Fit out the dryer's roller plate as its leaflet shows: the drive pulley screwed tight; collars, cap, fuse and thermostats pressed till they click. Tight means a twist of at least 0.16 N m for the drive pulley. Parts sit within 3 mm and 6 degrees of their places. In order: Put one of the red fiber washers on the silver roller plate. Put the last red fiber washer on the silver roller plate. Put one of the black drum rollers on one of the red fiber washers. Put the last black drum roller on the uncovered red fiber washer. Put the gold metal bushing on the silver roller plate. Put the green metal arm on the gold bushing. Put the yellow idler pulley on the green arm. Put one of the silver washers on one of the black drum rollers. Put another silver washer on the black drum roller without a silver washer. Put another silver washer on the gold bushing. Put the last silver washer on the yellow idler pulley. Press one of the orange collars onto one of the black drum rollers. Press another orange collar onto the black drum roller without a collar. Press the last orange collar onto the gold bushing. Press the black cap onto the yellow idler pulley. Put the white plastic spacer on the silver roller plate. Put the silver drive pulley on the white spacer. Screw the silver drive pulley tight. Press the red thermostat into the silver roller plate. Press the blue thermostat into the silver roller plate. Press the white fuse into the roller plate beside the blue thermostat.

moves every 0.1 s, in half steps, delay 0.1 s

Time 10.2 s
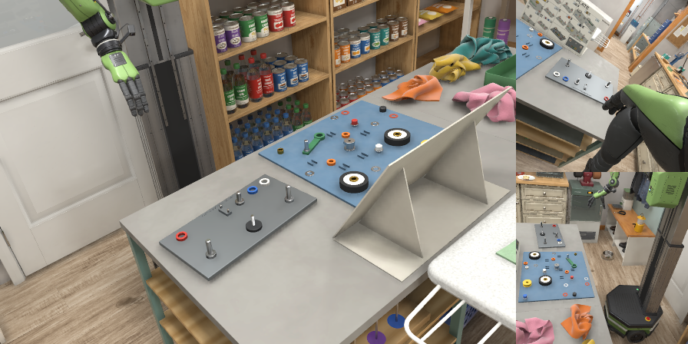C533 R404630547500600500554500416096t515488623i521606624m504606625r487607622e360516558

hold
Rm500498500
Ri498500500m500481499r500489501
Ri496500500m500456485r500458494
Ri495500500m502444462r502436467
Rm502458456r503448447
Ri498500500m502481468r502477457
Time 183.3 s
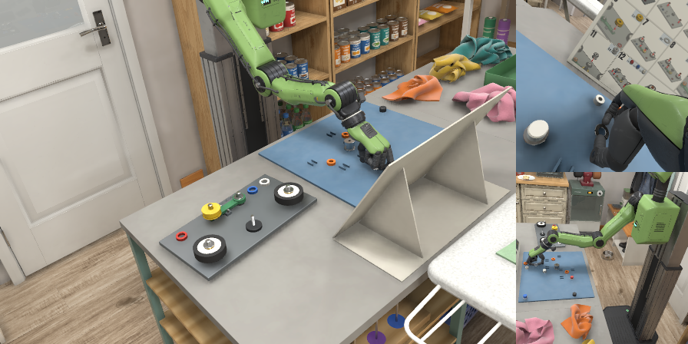C533 R560685526500600500567500426010t518529607i518563608m506544565r490542558e494644598

R488414494500502500500
R466416488500510500500
R436436478500520500500
R409468469500528500500
R395492464501534502500
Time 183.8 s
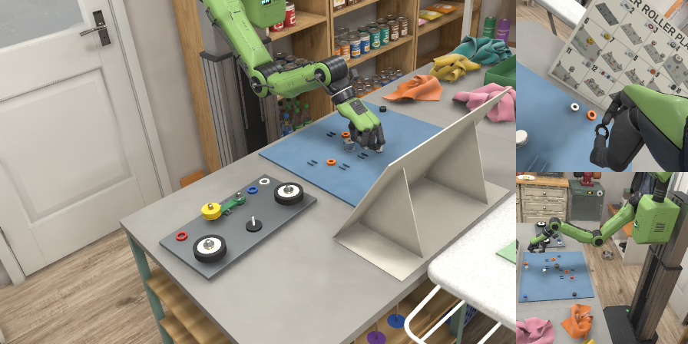C533 R548668522500600500557499418010t518529607i518563608m506545564r490542557e489645594

R391500462501536502500
R392500464501538502500
R393500465500538500500
R396500466500538500500
R399500466500538500500
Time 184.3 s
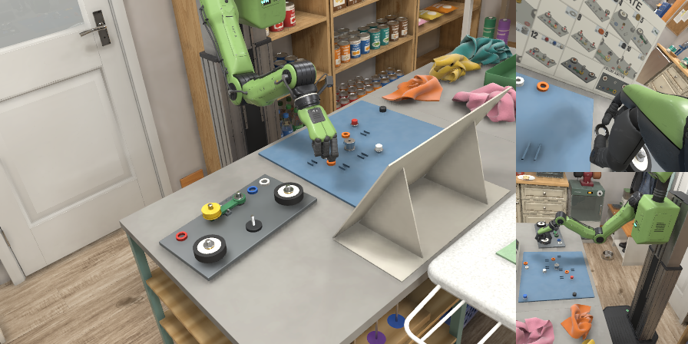C533 R523668514500600500530500405010t518529607i518563608m506545564r490542557e474648591

R402500467500538500500
R402500467501538502500
R406500469501538502500
R407498467500538500500
R410500471500538500500
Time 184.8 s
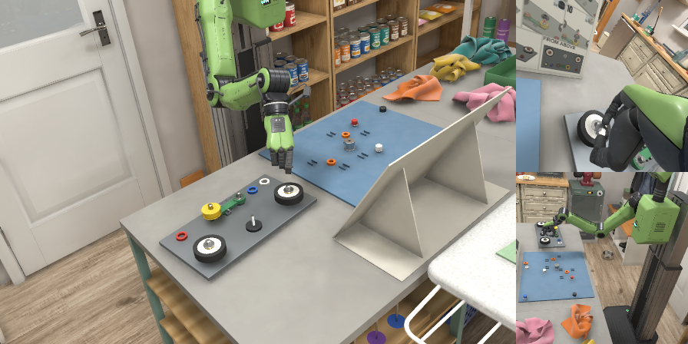C533 R496668505500600500492500400010t518529607i518563608m506545564r490542557e456646585

R410500471500538500500
R412500474500538500500
R412498474500538500500
R414498473500538500500
R414498473500538500500
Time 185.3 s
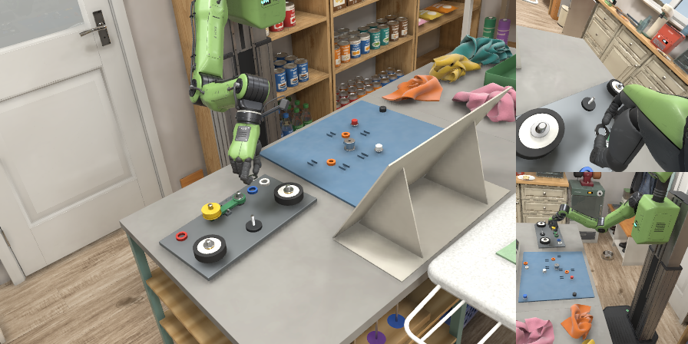C533 R474668497500600500459500409010t518529607i518563608m506545564r490542557e445641580

R414498473501538502500
R414498473500538500500
R414498473498538501500
R415500474498536501500
R433500481500526500500
